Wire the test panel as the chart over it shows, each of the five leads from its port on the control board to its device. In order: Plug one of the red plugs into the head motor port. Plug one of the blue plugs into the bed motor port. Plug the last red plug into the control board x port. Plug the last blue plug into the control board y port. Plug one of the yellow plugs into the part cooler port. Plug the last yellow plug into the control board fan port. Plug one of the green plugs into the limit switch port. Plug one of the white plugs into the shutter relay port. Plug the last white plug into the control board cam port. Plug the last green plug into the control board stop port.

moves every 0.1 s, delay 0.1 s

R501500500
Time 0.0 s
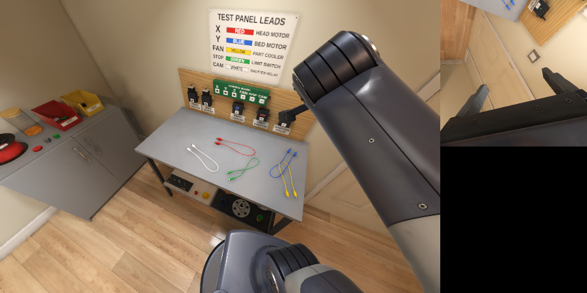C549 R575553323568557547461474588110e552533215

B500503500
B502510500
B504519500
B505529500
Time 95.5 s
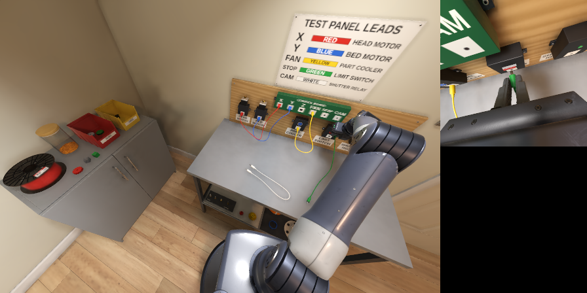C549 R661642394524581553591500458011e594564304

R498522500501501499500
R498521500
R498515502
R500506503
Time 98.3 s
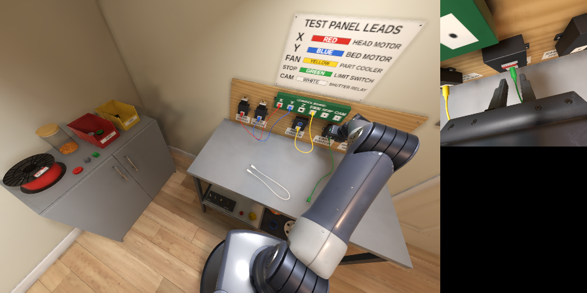C549 R660647393525581553591499458025e594565305

R455486469498491501500
R444492478497487501500
R438496486497483501500
R433500491497480501500
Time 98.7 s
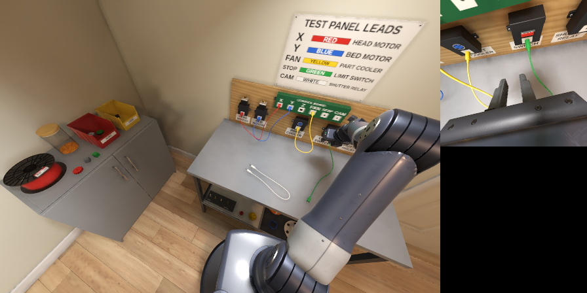C549 R640642382517582554596499471025e585550296

R433502493497479501500
R433504492498479501500
R433506491499478501500
R434508490499478501500
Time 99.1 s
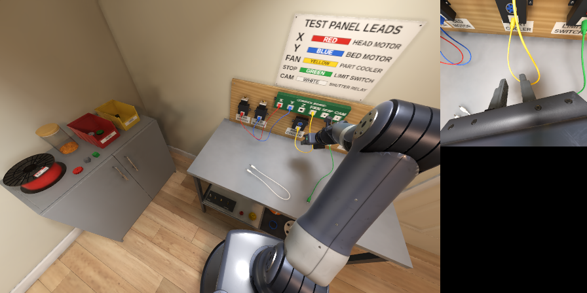C549 R611643379501584554600499501025e574542292

R434510489499477501500
R435512489500477502500
R435514488501476502500
R437516488501476502500
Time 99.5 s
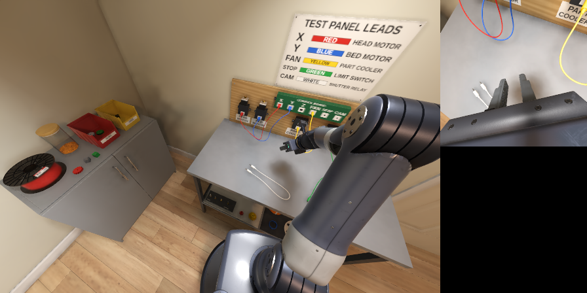C549 R583648375482584550594500534025e567539291

R438518489502475502500
R442525490502477502500
R451534491503480502500
R467535493502486501500
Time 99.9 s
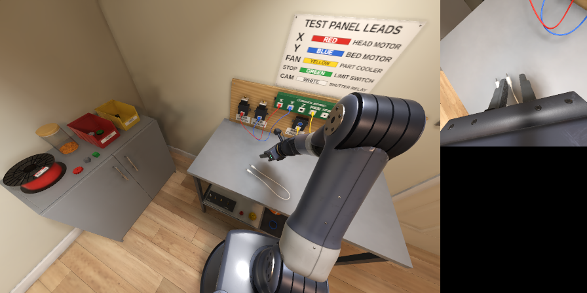C549 R557658371464583543577500564025e562541296

R484532495501493501500
R495521498
R499509499
R500501499
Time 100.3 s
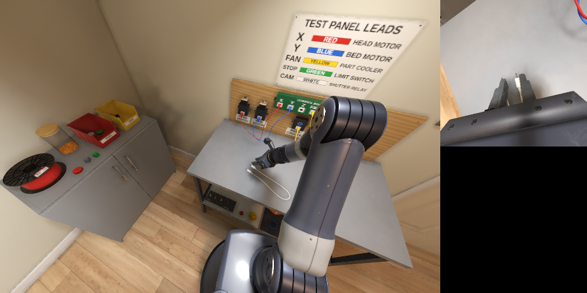C549 R551669369459582540570500571025e562547305

hold
hold
R501511501
R502522501
R502525501500501499500
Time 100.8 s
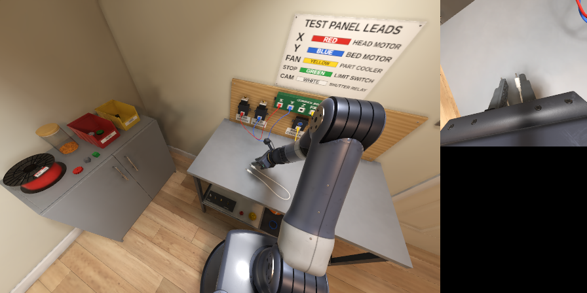C549 R551671370459582540570500571025e563549307

R501520500
R500516499
R500513499
R500507499
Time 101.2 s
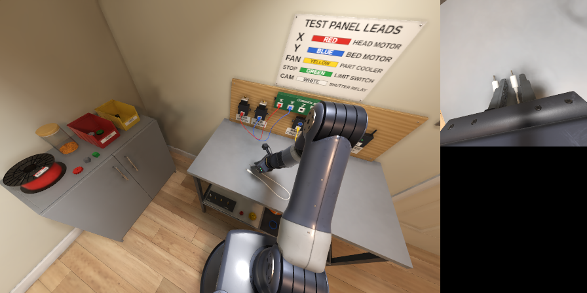C549 R551681370460582541571500570025e564555313

R500502499
hold
hold
R500499499500500500475
hold
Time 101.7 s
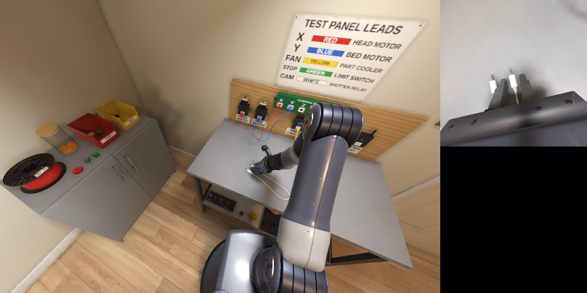C549 R551683370460582541571500570025e565557314

hold
hold
hold
hold
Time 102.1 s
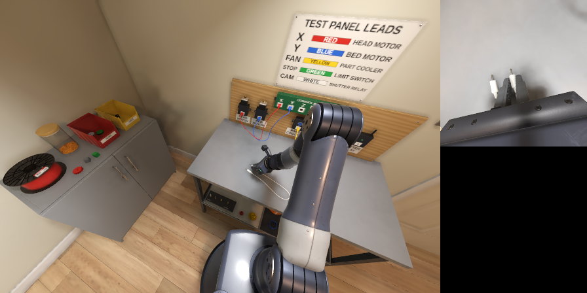C549 R551683370460582541571500570011e565557314

R500485500
R501471501
R505462501500501500500
R513461501499503500500
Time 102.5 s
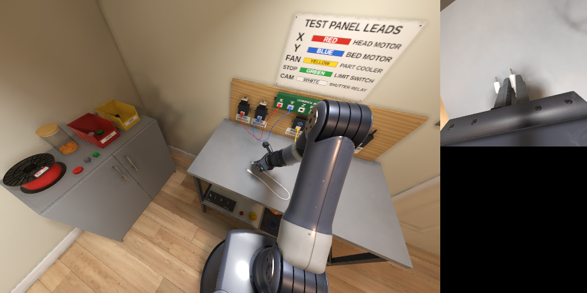C549 R551675370460582541571499570011e564552311

R530466504498508498500
R547474507498513496500
R558480508498516495500
R562483507498517494500
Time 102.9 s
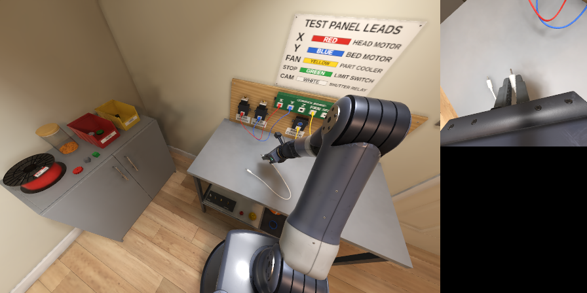C549 R567661373469585544581498559011e565544301

R563485507498517493500
R564486506498517493500
R564487505499517494500
R564487504500517494500
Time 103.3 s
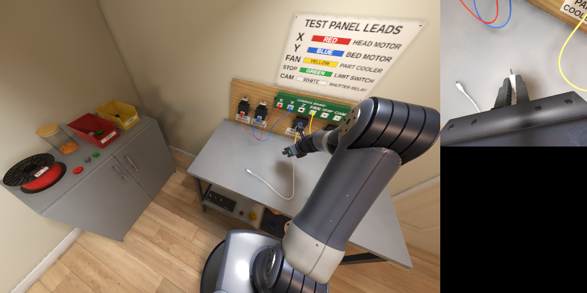C549 R594655375489588547593492537011e570543296

R563488504500517494500
R564488503501517494500
R564489501501516494500
R564489499501516493500
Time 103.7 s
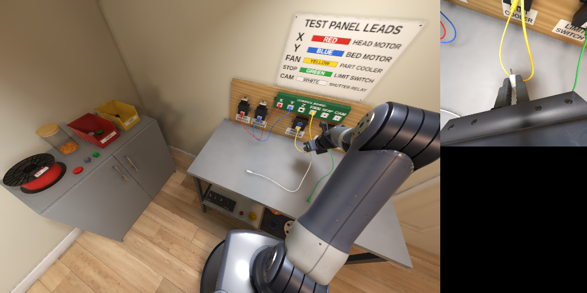C549 R622650376508588548598484513011e577545295

R564490498502516493500
R565490497502517493500
R564491495503516494500
R563491494503515494500
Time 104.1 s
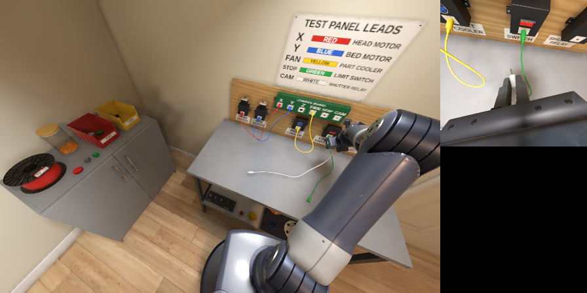C549 R650645375527585545596475488011e585549295

R563492494503515493500
R561492496503515493500
R555493502503513494500
R545494509503509495500
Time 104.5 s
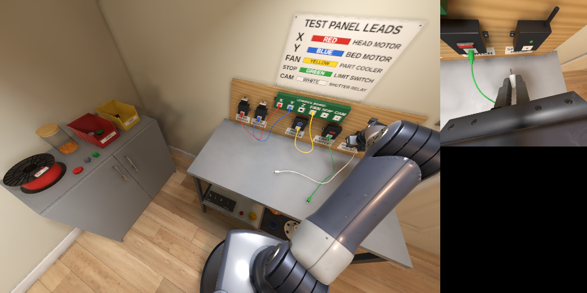C549 R678642372544580541589468467011e594557296

R531497515502505497500
R519498517501503498500
R507499511
hold
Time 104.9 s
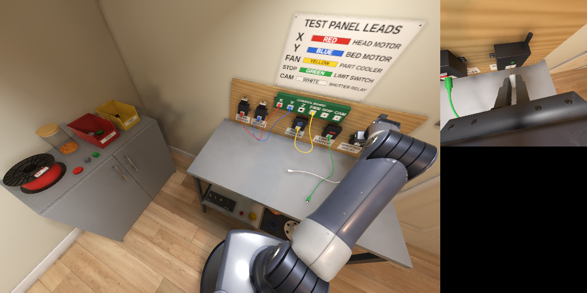C549 R690641378550577539585465459011e601567301

hold
hold
hold
hold
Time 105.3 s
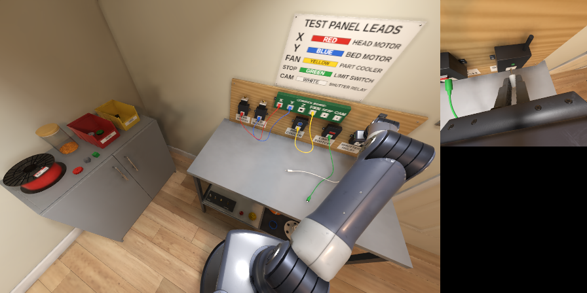C549 R690641379550577539585465459011e601568301

R500499500
hold
hold
R499498499
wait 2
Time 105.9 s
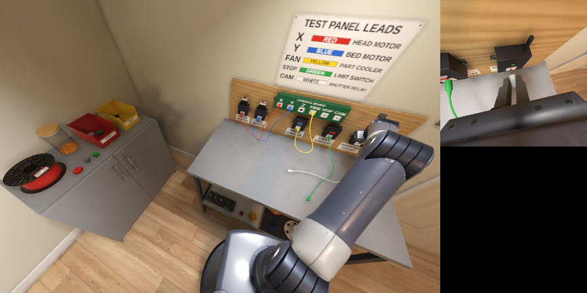C549 R690641379550577539585465459011e601568301

R500505499
R502511498
R503517497
R504518497500500500500
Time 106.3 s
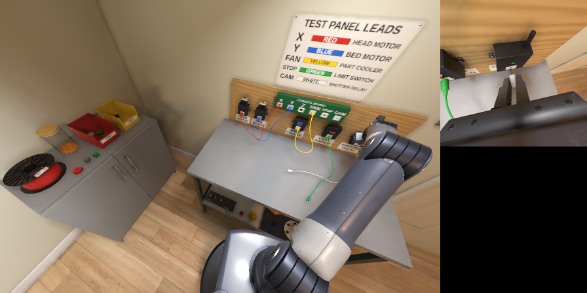C549 R691644378550577539585465459011e602570302

R504519497499500501500
R503515498
R502510500
R502504502
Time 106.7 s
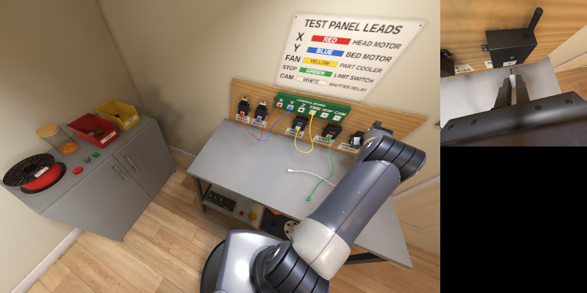C549 R692652378550578539585466460011e604574303

R502500503
R502499504
R502499505
R502498506
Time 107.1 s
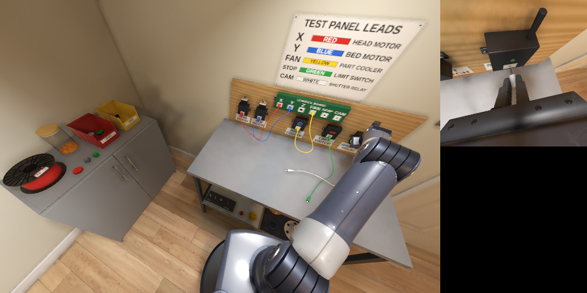C549 R694653380550578539585466460011e605577304

R502499507
R503499508
R504498511501500499500
R505498511
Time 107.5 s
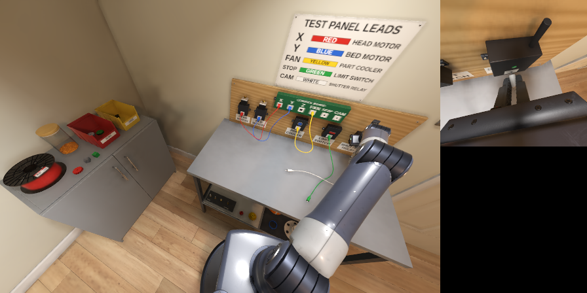C549 R695653383549578538585466460011e606581306

R504498510
R502498506
R501498502
R499498499
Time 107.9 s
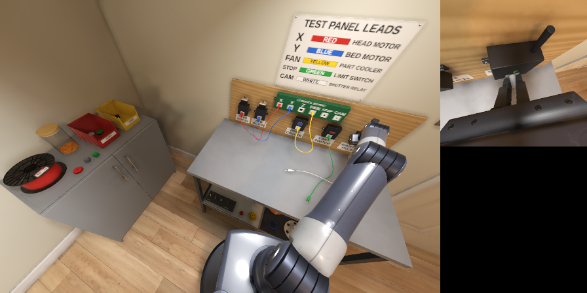C549 R696653384550579537585466459011e607584307

R499498498
hold
hold
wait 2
R499498499500500500514
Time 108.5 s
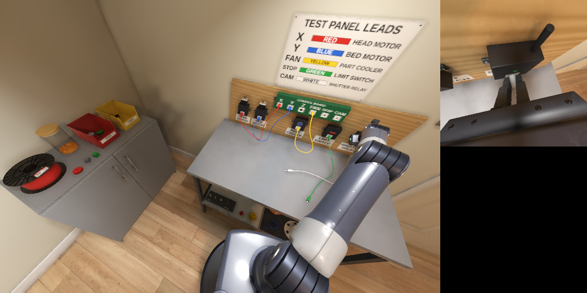C549 R695653383550578538585465459011e606582306

hold
hold
hold
R496494496
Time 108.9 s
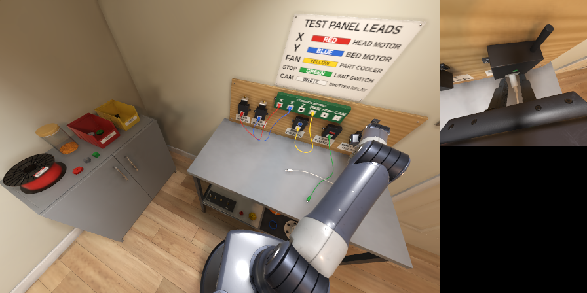C549 R695652383550578538585465459025e606582306

R490485491
R483478482
R477478472499499500500
R468482467496494501500
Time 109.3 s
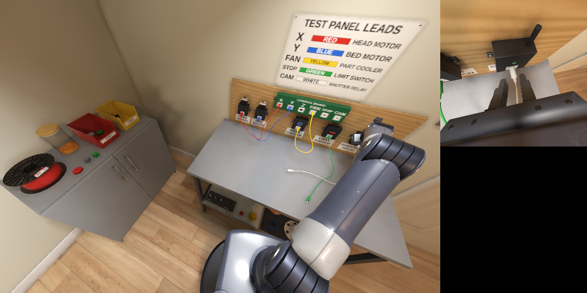C549 R690646378550578538585465460025e603573303

R457485469491486503500
R451489477487480504500
R452494488485476505500
R454499495486473506500
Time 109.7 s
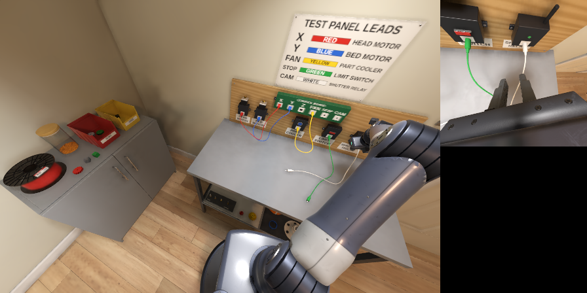C549 R672640367539585537592464484025e594555295

R455503497487472507500
R456505497489472508500
R454507498491471509500
R455508498493471509500
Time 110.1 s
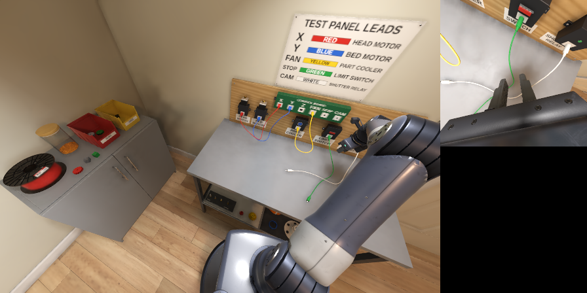C549 R653642366516593532593475528025e590551294

R455510497494471510500
R457511497495472510500
R457512497497471511500
R458512497498472512500
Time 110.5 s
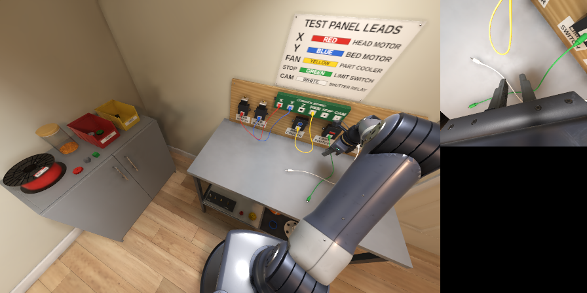C549 R634647365490596525574491566025e588552295

R460513496500473513500
R460514496501473514500
R461514495502473514500
R462519495504474514500
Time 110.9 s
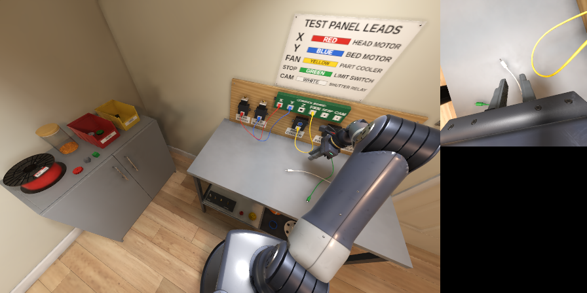C549 R617653364463592515542502591025e589556300

R465528495505476515500
R474531496504483512500
R485530497503491507500
R494520497502496503500
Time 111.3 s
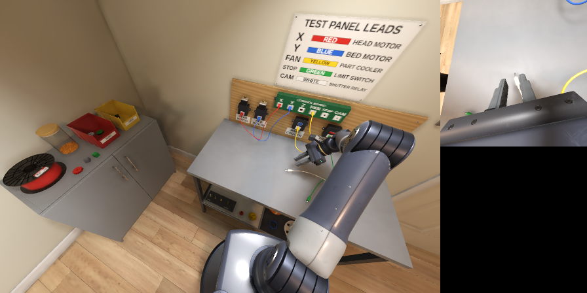C549 R604665363444583506512501599025e592565306

R498509498
hold
hold
R500512500500501499500
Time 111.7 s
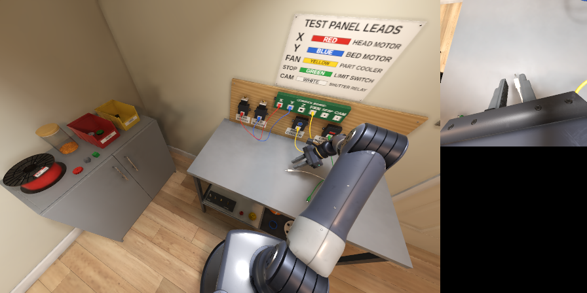C549 R603669363442581506510500599025e594568308

R500524500
R500526499499501499500
R500522499
R499517499
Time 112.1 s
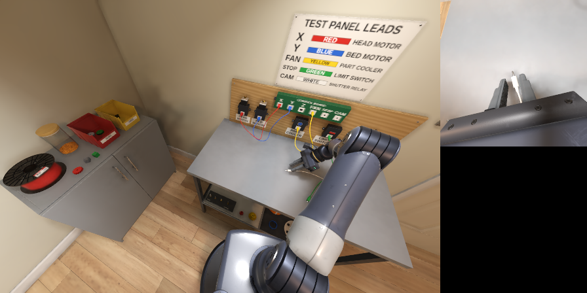C549 R603678363443582506511501599025e595573310

R500514499
R500507499
R500502499
hold
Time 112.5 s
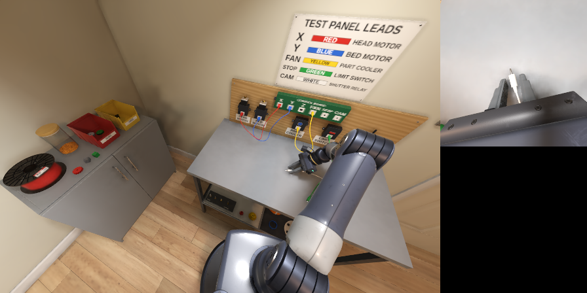C549 R603683363444582506511501599025e597576312

R500500499500500500474
hold
hold
hold
hold
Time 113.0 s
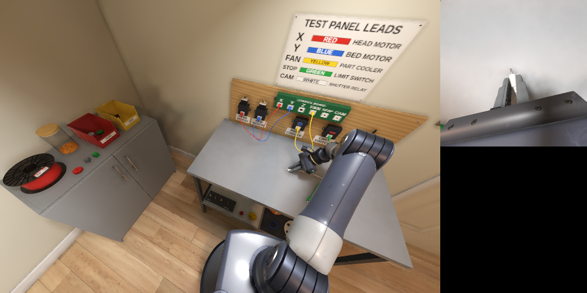C549 R603683363443582506511500599012e597576312

hold
R499486500
R500472500500501500500
R504462502499504498500
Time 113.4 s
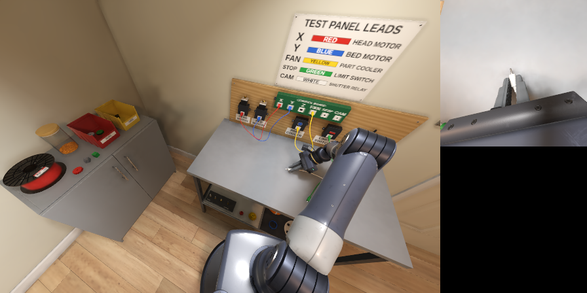C549 R603679363444582506512501599011e596575311

R508461504497508496500
R514463508495515494500
R520469511494522492500
R524475512494525491500
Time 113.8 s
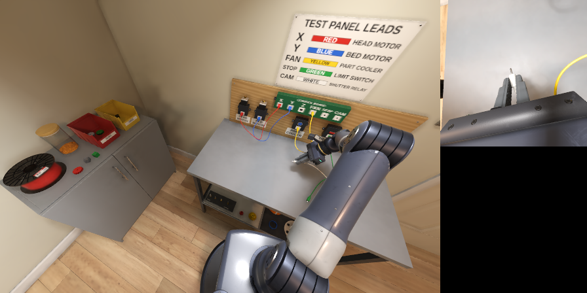C549 R608663366451587511529505596011e592565307

R525478513495526491500
R525479513496527492500
R525478513497528493500
R525475512498527493500
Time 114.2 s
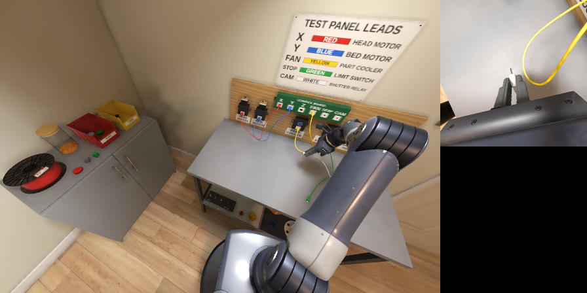C549 R619654371468593520565505576011e590559303

R525473512500528494500
R524472512502528495500
R523471511503528496500
R523469511504528496500
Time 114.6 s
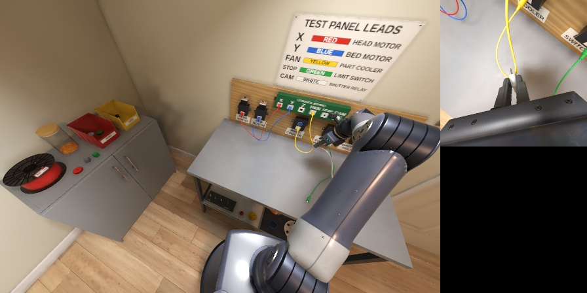C549 R630642377487594531590499543011e587555300

R523468511505528497500
R523466511507528498500
R523464512508527499500
R523463513509526500500
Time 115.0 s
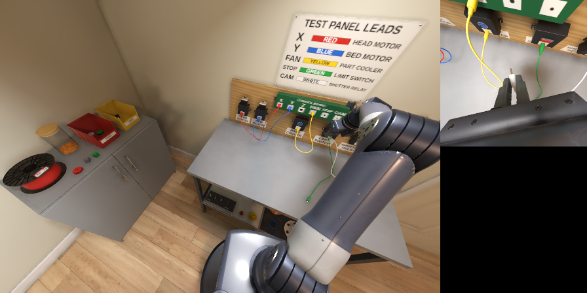C549 R640628382505591541600494502011e585550297

R524463515510526500500
R523465517511523500500
R520470519510518500500
R516480519507513501500
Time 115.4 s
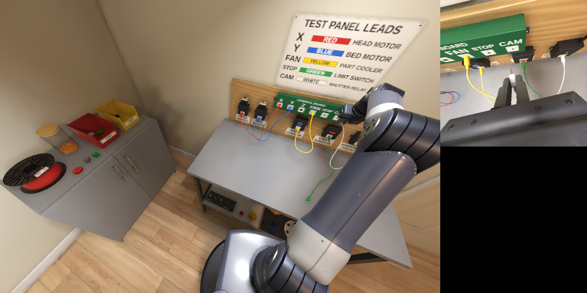C549 R650613389521584549594497466011e584549296

R512489517504507501500
R507495510502503500500
R502497503
hold
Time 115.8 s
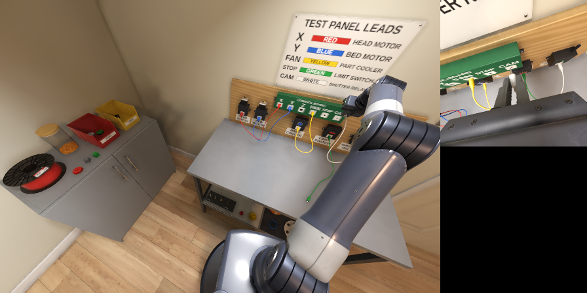C549 R655609395525582551590500457011e586554300

hold
hold
hold
R499506499
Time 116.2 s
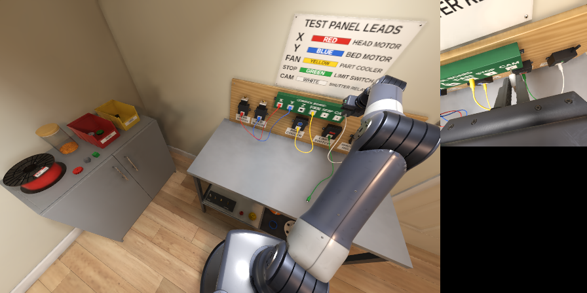C549 R655608395525582551590499457011e586554300

R499513500
R499519500500501500500
R499521500
R499520500
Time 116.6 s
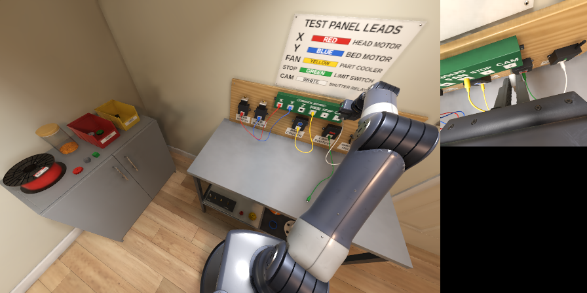C549 R655615395526582551590499456011e586554300

R499517500
R500511502
R501505504
R501501504
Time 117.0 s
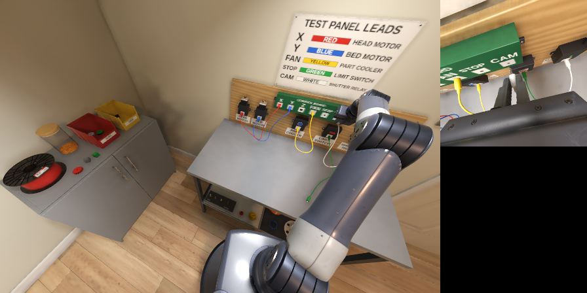C549 R655621396526582551590500456011e587556302

R502499504
R502498505
R502499505
R503499506
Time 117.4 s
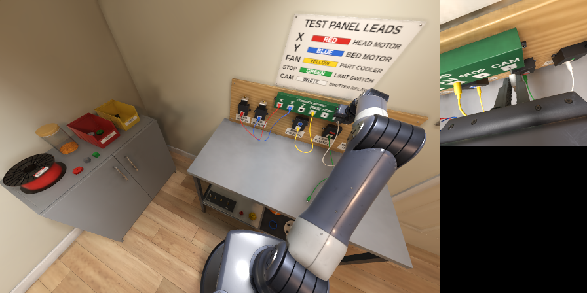C549 R656622399526582551590499456011e588558304

R504499508
R506500510
R506500510
R505500509
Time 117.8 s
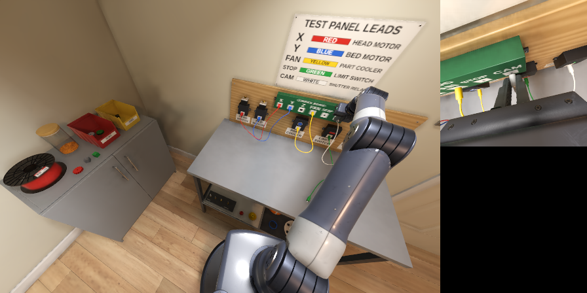C549 R657621402525583550590500456011e590562307

R503500505
R501500501
R500500498
R500500497
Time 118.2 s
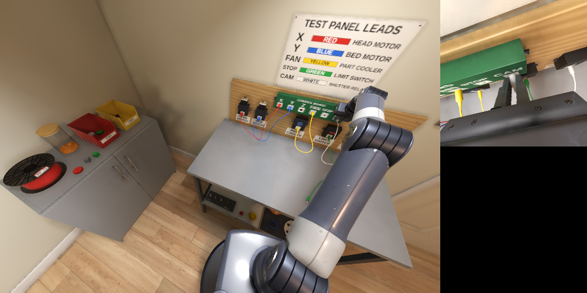C549 R657622402525582551590500456011e590563307

hold
hold
R500499498500500500514
hold
hold
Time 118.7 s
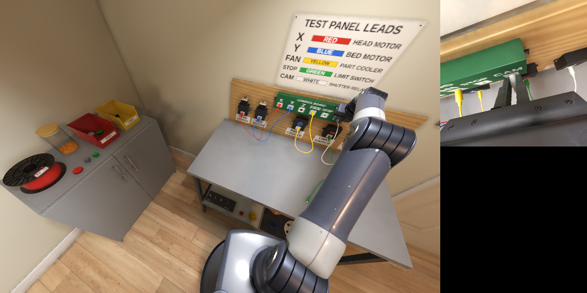C549 R657622402525582552590500456014e590562306

hold
R498497498
R496489492
R493480485500501500500
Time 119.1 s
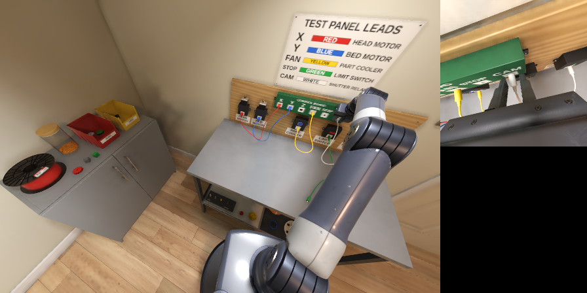C549 R657622401525582551590500456025e590562306

R488479474500502501500
R483486465499505504512
R481500462498512510500
R480515464496519515500
